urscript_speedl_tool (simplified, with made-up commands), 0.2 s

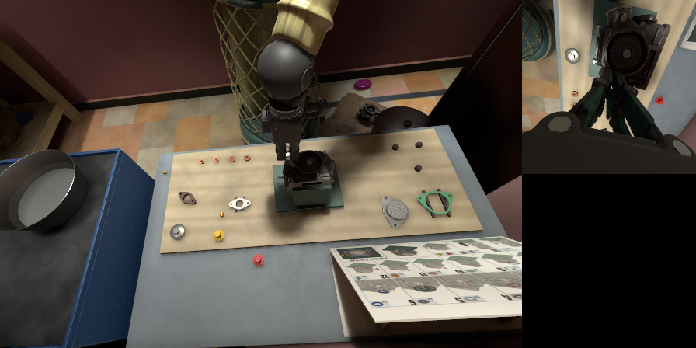R 12 492 323, 1 100 0, -7 0 -100, 4. Camera 670, -9 87 48, 99 10 0

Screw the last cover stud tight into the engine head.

speedl(in_tool([0.007, -0.023, -0.004, -0.01, -0.03, 2.08]), a=5)
rq_move(255)
